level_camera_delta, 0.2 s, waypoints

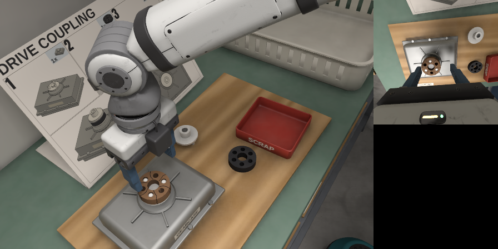R -100 462 328, 0 100 1, 63 -1 78, 74. Camera 1442, -7 74 67, 100 9 0

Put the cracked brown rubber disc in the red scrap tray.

R495522485500500500500
